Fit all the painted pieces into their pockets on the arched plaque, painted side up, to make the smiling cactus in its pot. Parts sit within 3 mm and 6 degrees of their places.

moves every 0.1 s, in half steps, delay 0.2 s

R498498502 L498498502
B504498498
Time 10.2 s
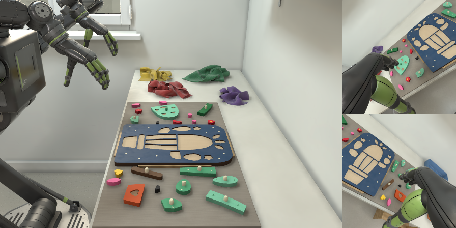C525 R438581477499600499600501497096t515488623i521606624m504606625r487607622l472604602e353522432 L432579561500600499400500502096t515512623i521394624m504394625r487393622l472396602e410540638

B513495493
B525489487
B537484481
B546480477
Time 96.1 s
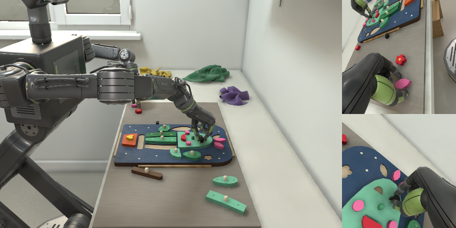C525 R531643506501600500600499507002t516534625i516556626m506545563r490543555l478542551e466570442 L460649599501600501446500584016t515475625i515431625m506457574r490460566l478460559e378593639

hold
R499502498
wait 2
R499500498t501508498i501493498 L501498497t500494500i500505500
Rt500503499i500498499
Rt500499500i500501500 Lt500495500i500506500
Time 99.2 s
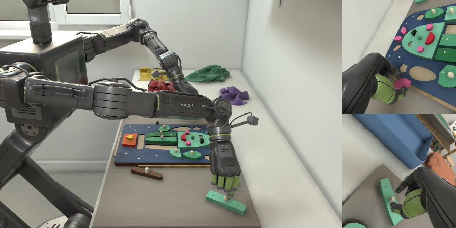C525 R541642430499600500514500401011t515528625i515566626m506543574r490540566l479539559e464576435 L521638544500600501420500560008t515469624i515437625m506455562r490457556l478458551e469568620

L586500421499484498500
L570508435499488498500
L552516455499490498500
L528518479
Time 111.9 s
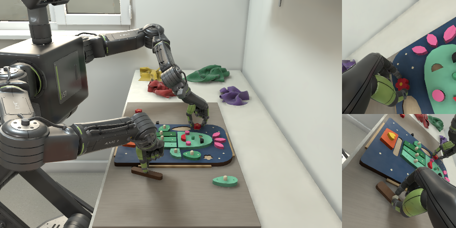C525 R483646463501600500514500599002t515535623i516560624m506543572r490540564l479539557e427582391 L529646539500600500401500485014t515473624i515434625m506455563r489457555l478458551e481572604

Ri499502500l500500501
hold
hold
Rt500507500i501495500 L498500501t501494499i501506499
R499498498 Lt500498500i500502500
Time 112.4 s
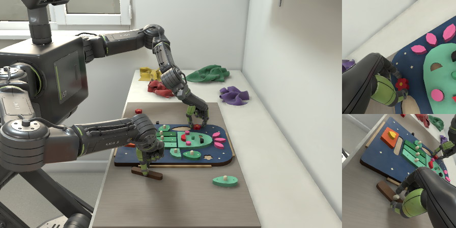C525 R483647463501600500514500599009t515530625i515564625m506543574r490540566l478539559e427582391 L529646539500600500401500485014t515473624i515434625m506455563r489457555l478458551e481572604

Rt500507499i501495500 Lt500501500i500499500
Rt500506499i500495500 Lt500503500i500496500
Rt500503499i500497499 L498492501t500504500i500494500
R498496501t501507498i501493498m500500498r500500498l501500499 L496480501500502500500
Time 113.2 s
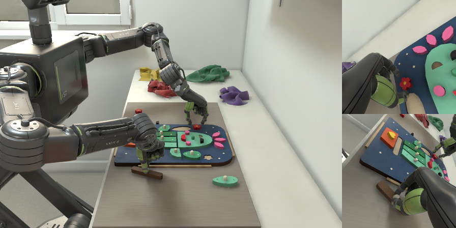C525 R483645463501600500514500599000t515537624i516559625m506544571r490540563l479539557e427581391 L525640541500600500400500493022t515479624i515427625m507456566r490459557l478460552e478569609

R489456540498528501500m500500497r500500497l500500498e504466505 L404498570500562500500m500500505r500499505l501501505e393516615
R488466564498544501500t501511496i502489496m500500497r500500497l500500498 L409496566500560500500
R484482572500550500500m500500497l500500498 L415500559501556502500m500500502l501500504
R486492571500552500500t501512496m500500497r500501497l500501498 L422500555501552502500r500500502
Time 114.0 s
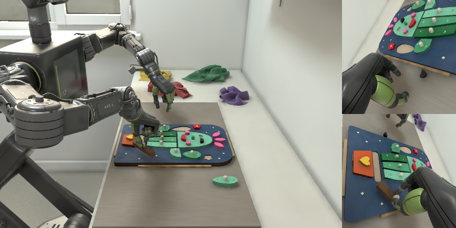C525 R479635485500600499561501579000t515537624i516559625m507544564r490541557l479540552e435573396 L491639565501600500424501565023t515480624i515426625m507456574r490459565l479461560e436577643

R488496581501560497500 L410502562500560500500e381528502
R486502578502556499500r500502499l500501499 L419510556501556502500e404528495
R488510564502548499500 L439522542501544502500
R493518543500536500500 L460528526501528502500
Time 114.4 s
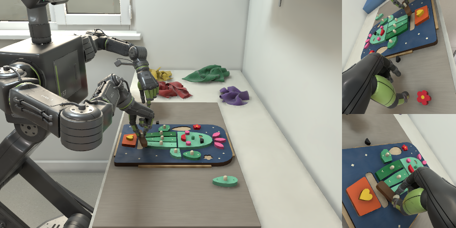C525 R475635505500600500591501542000t515537624i516559625m507545563r490542556l478541551e455584417 L470640580502600499461502592023t515480624i515426625m507456574r490460566l479461560e403587646

R496518518500518500500 L481522511
R499512503 L494512502503504501500
hold
hold
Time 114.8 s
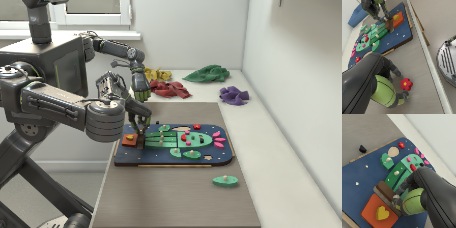C525 R474639512500600500596500526000t515537624i516559625m507545563r490543556l478542550e461588428 L465644583502600499473501596023t515480624i515426625m507456574r490460566l479461560e398588646

hold
hold
hold
hold
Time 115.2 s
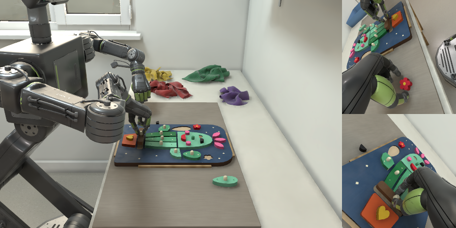C525 R474639512500600500596500527000t515537624i516559625m507545563r490543556l478542550e461588428 L465645583502600500474501596023t515480624i515426625m507456574r490460566l479461560e399588646

R500500496t502511497 L500500496
hold
hold
hold
R497504499 L499502498
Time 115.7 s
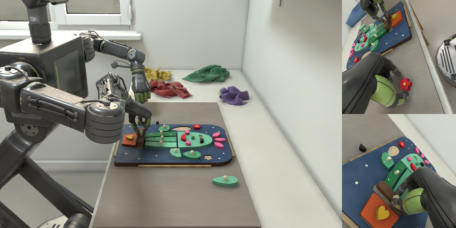C525 R474639511500600500596500527000t515537624i516559625m507545563r490543556l478542550e461588428 L465645583502600500474500597023t515480624i515426625m507456574r490460566l479461560e399588646

R497508497 L499508498
R497512497 L499514498
R499512498 L499514498
R499510498 L499512498
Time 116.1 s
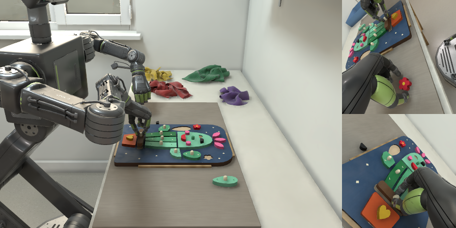C525 R474641511499600500596501527000t515537625i516559625m507545563r490543556l478542550e460589428 L465647583502600500474501596023t515480624i515426625m507456574r490460566l479461560e399588646

R497508499 L500508500
R499506498 L500504500
R500504500
hold
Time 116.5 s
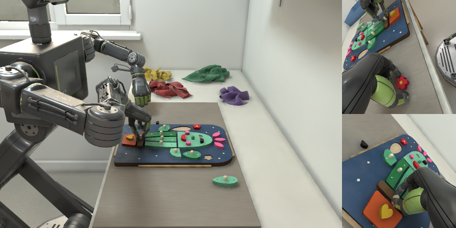C525 R474644511499600500596501527000t515537625i516559625m507545563r490543556l478542550e460591428 L465649583502600500474500597023t515480624i515426625m507456574r490460566l479461560e400587646

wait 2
R499500498t501506498i501494498 L499498496t500495500i500505500
Rt500501500i500499500
Rt500498500i500502500 Li500505500
Rt500496500i499504500 Lt500496500i500505500
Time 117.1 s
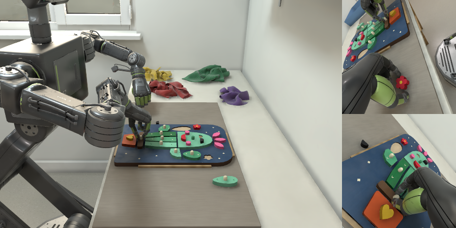C525 R474644511500600500596500527000t515537625i516559625m507545563r490543556l478542550e460591428 L465649583502600500474500597020t515477624i515429625m507456574r490460566l479461560e400587646

R499492498t500496500i499504500 Lt500496500i500505500
R502482495 Lt500499500i500503500
R517474483t500496500i500501500m500500502r500499501l500499501 Lt501497499i501504499r500500499
R537472467500498500500t500498500m500500504r500500503l501497503 Lt501492498i501508498m500500497r500500497l501500498
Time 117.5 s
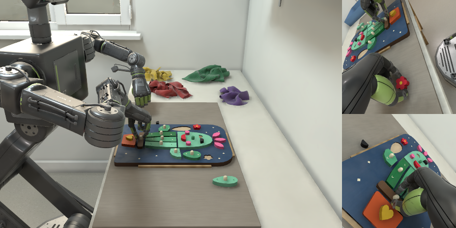C525 R474644511499600500596501527005t515533625i515563626m507545563r490543556l478542550e460591428 L465649583502600500474500597014t515474624i515433626m507456574r490460566l479461560e400587646

R561480447500496500500m500500505r500499505l500499504 L499490498i501508498
R579492432500494500500m500498507r500497505l501498504e463480437 L499478496t501491498i501509498m500500497r500500497l501499497
R587498425500494500500m500499506r500498505l501499505e462480439 L502460493m500500497r500500497e497506499
R588498427502494499500m500500505r500499504e465484451 L511448483500498500500t500491498m500500497r500500497l501500497e513506501
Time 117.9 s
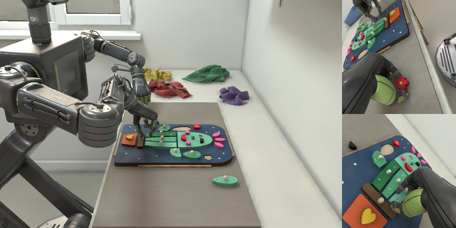C525 R482639505500600500596500528009t515530625i515564626m507545567r490543559l478540553e457587420 L465649583502600500474501596013t515474624i515434625m507456572r490460564l479461558e400587646

R588498426500494500500r500500502l500501503 L532454454500494500500m500500497r500500497l500500498
R588498427499494498500r500500502l500500502 L553468425502490499500
R590498426499494498500 L567484405501488502500m500500497r500499497l500500498
R590500426500494500500 L573496398500486500500
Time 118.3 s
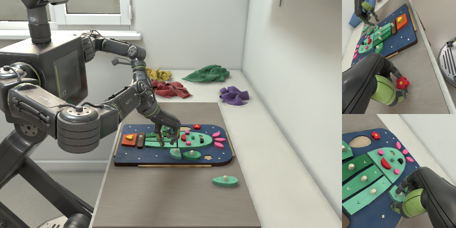C525 R501638488499600500594501533009t515530625i515564626m507544573r490540564l479539558e449583409 L468640578502600500472501596013t515473624i515434625m507456568r490460560l479461555e405587647

R590498426502494499500e500496500 L574500395499486498500m500500497l500499498
R588498426501494497500e504498505 L571498394499486498500r499499498
R586496427499494498500e515500516 L571498394499486498500
R580498429499494498500e518506521 L571500394499486498500m500499499r500499499l500499499e624468415
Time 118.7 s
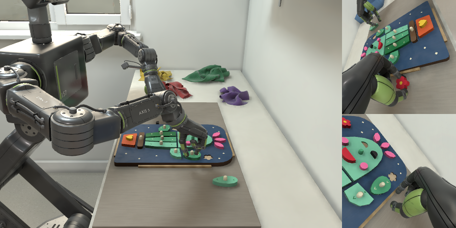C525 R521639472499600500593501537009t515530625i515564626m507544574r490540566l479539560e447583407 L484638557501600500463500593013t515473624i515434625m507456565r490459558l479460553e438577642

R571500439499494498500 L572498396499486498500e610472405
R555508452499496498500 L574496395499486498500r500498499l500499499
R530510472 L574498395499486498500
R509510490499498498500 L572498396499486498500
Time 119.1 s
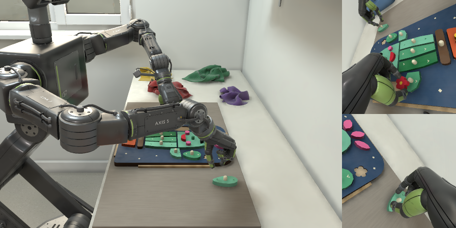C525 R539639457500600500591500541009t515530625i515564626m507544574r490540566l479539560e451584411 L500638534501600500454500589014t515473624i515434625m507455563r490458556l478459551e466569624

R499506498 L572498396499486498500
L572498396499486498500e552502387
L573498398499486498500e541506386
L570498403499486498500e531512388
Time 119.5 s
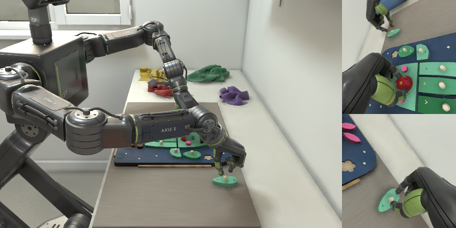C525 R544642453500600499591500542009t515530625i515564626m507544574r490540566l479539560e452586413 L519638508500600501444500583014t515473624i515434625m507455563r490457556l478458551e485568595

R498498501 L558510421499488498500e520522405
L544516441499492496500e511520426
L524520472499494498500
L508514493
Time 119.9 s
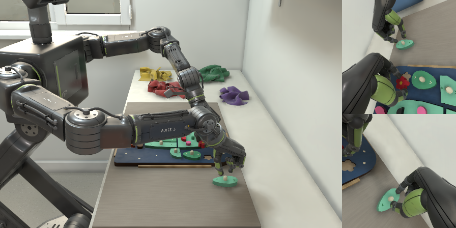C525 R544642453501600499591500542009t515530625i515564626m507544574r490540566l479539560e452586413 L531638490501600501438500578014t515473624i515434625m507455563r490457556l478458551e489570577

L501506504t502492499
L500502504499500498500
hold
hold
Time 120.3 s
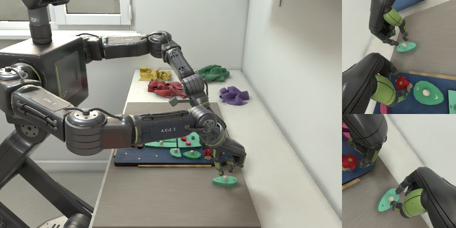C525 R544642453501600499591500542009t515530625i515564626m507544574r490540566l479539560e452586413 L535642486501600500436500577014t515474624i515434625m507455563r490457556l478458551e490573572

hold
hold
R497496503
R496496506 L498498505
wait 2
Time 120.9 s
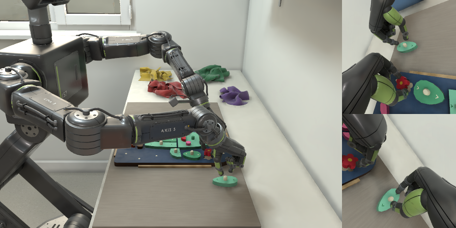C525 R544642453501600499591500542009t515530625i515564626m507544574r490540566l479539560e452586413 L535642486502600500436501577014t516474625i515434625m507455563r490457556l478458551e490573572

Lt500491498
hold
R498502501 L498500501
R498508501500502500500 L498504501501500502500
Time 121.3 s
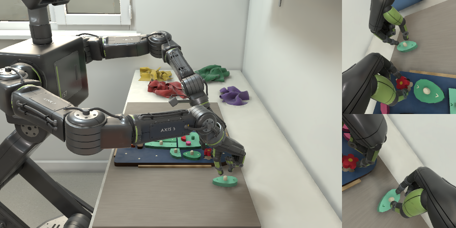C525 R544642453501600499591500542009t515530625i515564626m507544574r490540566l479539560e452586413 L535642487502600500436501577014t516474625i515434625m507455563r490457556l478458551e490573572

R496514501 L496508501
R496518501 L496510501
R496518501 L499510503
R498514501 L499508503
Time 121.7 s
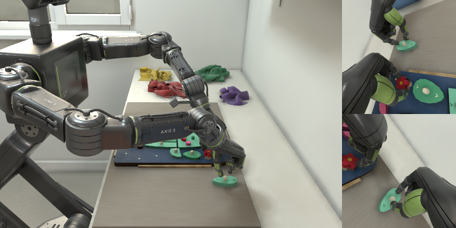C525 R544643453501600499591500541009t515530625i515564626m507544574r490540566l479539560e452587413 L535643487501600501436500577014t515474625i515434625m507455563r490457556l478458551e490574572

R499508503 L498506501
L498504501
L498502501
hold
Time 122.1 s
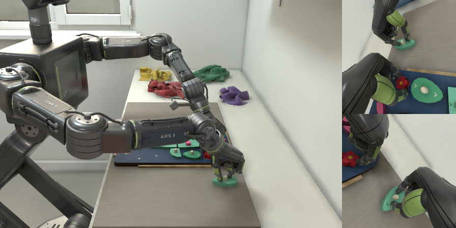C525 R544647453501600499591500541009t515530625i515564626m507544574r490540566l479539560e452589414 L535646487501600501436500577014t515474625i515434625m507455563r490457556l478458551e490575572

hold
R496498501t500506500i500494500 L497500503t500493498i500506498
Lt500498500i500502500
Rt500506500i501494500 Lt500501500i500499500
Rt500506500i500498500 Lt500503500i500497500
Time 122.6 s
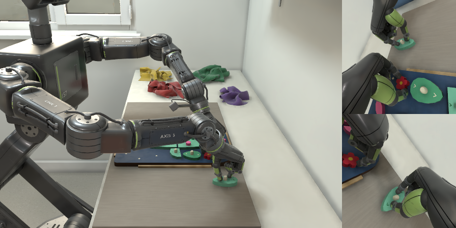C525 R543647453501600500591500541007t515531625i515563626m507544574r490540566l479539560e452589414 L535646487501600501436500577014t515473624i515434625m507455563r490457556l478458551e490575572

Rt500503499i501495499 L498492501t500505500i500495500
Rt501507497i502491497m500500499r500500499l500501499 L498482501t500516500i500482500m500501505r500502504l500502504
R497492499t501511495i502487495m500500497r500500497l501500497 L499462503i500483500m500502507l500501503
R496480501t501510496i502489496l501501497 L496448508500502500500i500489500m500501507r500502507l501502506
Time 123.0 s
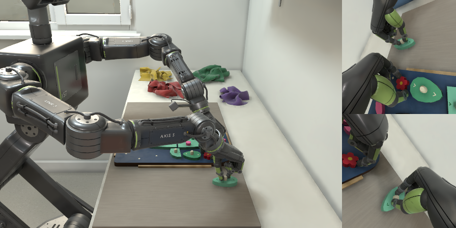C525 R543647453501600499591500541001t515536625i516559626m507544574r490540566l479539560e452589414 L535645487501600501436500577021t515478625i515429626m507455563r490457556l478458551e490575572

R495458508t501507498i501494498m500500497r500500497 L494440517500504500500t500503500i500497500m499500506r500500504l501500503
R492444518t501506499i501495499m500500497r500500497l500500498e504468500 L490438529500506500500r500500504l500500503e494466530
R480450550m500500497l500500498 L486440548500510500500i500501500l500500502
R468464585498498501500m500500497r500501498 L482448566500514500500m500500501r500500502
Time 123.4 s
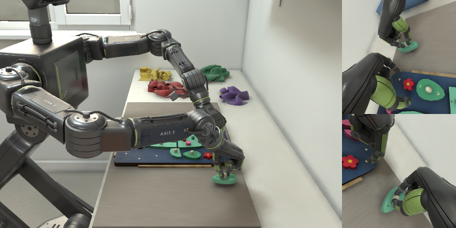C525 R543641454501600500591500541000t515536624i516558626m507544570r490540562l479540556e452585413 L534635489501600501437500578040t515491625i515415626m506457572r490459563l478460557e489568577

R457484608l500501499 L478460585500516500500
R456492617500498500500t501507498i501493498l500501499 L475470599500520500500r500501501l501500501
R454498618t501506498e525492538 L472482609501522502500r500501501e464506597
R454498618501498502500t501507497i501492497m500500499r500501499e528490547 L472490613501524502500e457512595
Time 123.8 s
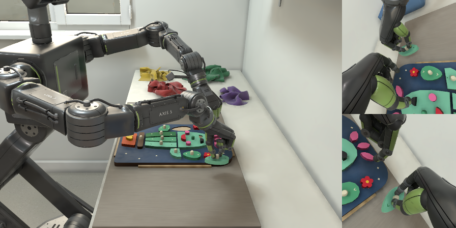C525 R537635470500600499591500542000t515536625i516558626m507544567r490541560l479540554e454581415 L531625502501600501444500583040t515491625i515416626m506457574r490459565l478460558e486565590

R454498616t501509497i501491497m500500498r500501498l500500499e530496553 L472496613500524500500e453522590
R455498615500498500500t501508498i500493498l500501498e529500560 L472498613500524500500e445522587
R456498615502496499500t501506498i500495498l500500499e529500566 L472500613501522502500e443522577
R456498615m500500501r500500501l501500500e527500573 L471500611501522502500e441520569
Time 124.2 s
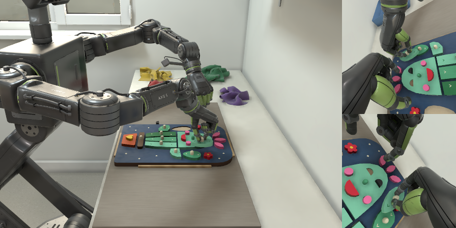C525 R526635499500600499590501544000t515536624i516558626m507544565r490542558l478541553e461580428 L524623529502600500461500592040t515491625i515416626m506457574r490460566l479460559e473569616

R455498613500498500500l501499501e526498582 L471498611500524500500
R456500610500498500500t501506499 L472498609500524500500
R463506591502498499500 L474498595501520502500
R473512566502498499500e508524555 L479496576501516502500
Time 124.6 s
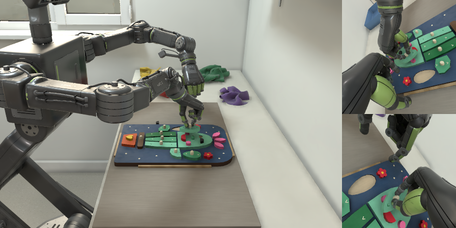C525 R518635522500600500589500545001t515536624i516558625m507544566r490542559l479541553e466579440 L519623551502600500475500597040t515491625i515416626m506457574r490460566l479460559e463573628

R485516533e502528529 L487498552502512499500
R493514511e499528515 L492498529502508499500e488498507
L494498513
hold
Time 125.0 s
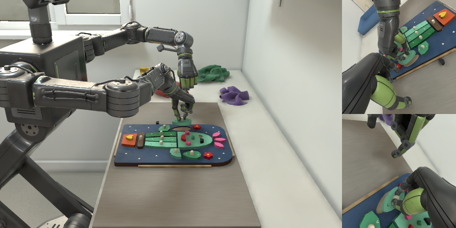C525 R513638538500600500588500547001t515536625i516558625m507544566r490542559l479540553e468583452 L515623569502600500487500599040t515491625i515416626m506457574r490460566l479460559e453575635

hold
R497498499
hold
hold
R499498496 L499498496
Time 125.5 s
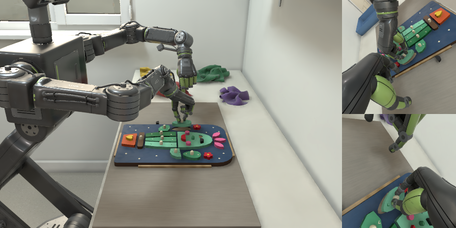C525 R513639538500600500588500547001t515536625i516558625m507544566r490542559l479540553e468585452 L514623571502600500489500599040t515491625i515416626m506457574r490460566l479460559e452575635

R498498494 L498496494
hold
hold
hold
R497502497501504502500 L497498499
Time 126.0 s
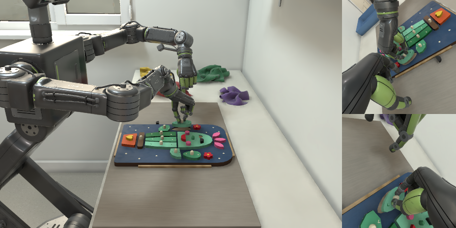C525 R513639537500600500588500547001t515536625i516558625m507544566r490542559l479540553e468585452 L514623571502600501489500599040t515491625i515416626m506457574r490460566l479460559e453575635

R495508498503508501500
R495510498503506501500
R497510499500504500500
R499510498500502500500
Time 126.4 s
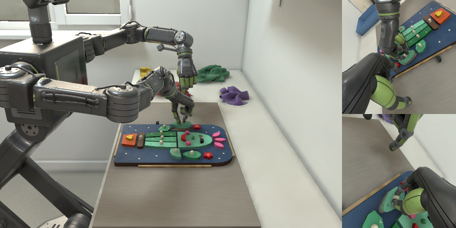C525 R512641537499600501590500544001t515536625i516558625m507544566r490542559l479540553e468586452 L514623571502600500489500599040t515491625i515416626m506457574r490460566l479460559e453575635

R497508499
R497504499
R497504499
hold
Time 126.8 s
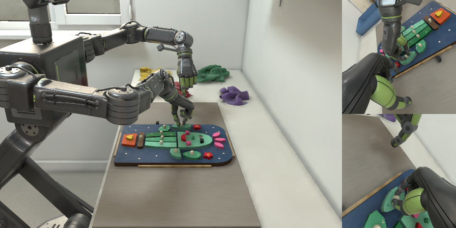C525 R512643537499600501590501543001t515536625i516558625m507544566r490542559l479540553e467588452 L514623571502600500489500599040t515491625i515416626m506457574r490460566l479460559e453575635

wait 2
Rt500503499i500497499
R497500499t500499500i500499500
Rt500498500i500502500
R497498499t500496500i499504500
R497490497t500493500i499508500m500500502r500499502l500500502
R494480500500502500500i499508500m500499505r500500503l500499504
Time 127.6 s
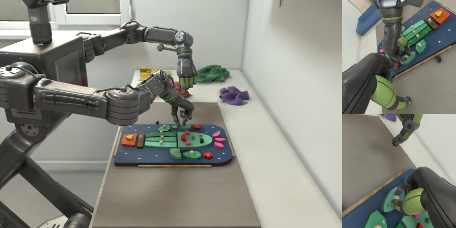C525 R512644537499600501590500543002t515534625i516559626m507544566r490542559l479540553e467588452 L514623571502600500489500599040t515491625i515416626m506457574r490460566l479460559e453575635

R471472515499510498500t500497500i500504500r500501503
R442472533499518498500i500500499m499500505r499500503l500499503
R413484552497526499500i500499500m499500502l500500502
R400500559497532499500i500499500m500500502e497526582
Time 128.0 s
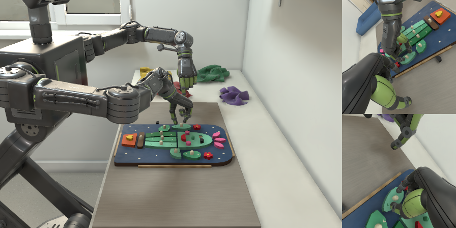C525 R510641538499600501592501540012t515528625i515567625m507543570r490542562l479539557e468587453 L514623571502600501489500599040t515491625i515416626m506457574r490460566l479460559e453575635

R416516549497526499500m500500502r500500502l501500501e492536576
R444526532500518500500e489540551
R471524513500510500500r500499501e490538529
R488516502r500499501e492530514
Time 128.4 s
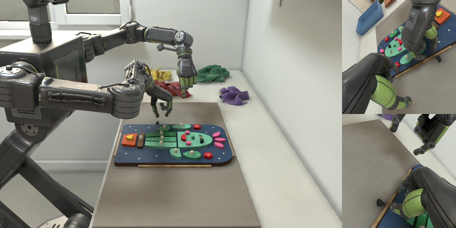C525 R490641551500600500598500519011t515528625i515566625m506543574r490541565l479539559e467593469 L514623571502600500489500599040t515491625i515416626m506457574r490460566l479460559e453575635

R496508500e496516506
hold
hold
hold
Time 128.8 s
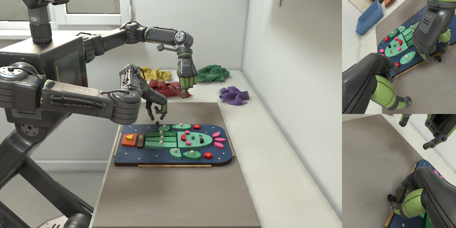C525 R488645552500600500599500516011t515528625i515566625m506543574r490541566l479539559e466597471 L514623570502600501489500599040t515491625i515416626m506457574r490460566l479460559e453575635

R499504498
R499510498
R499514498
R499516498e493524503
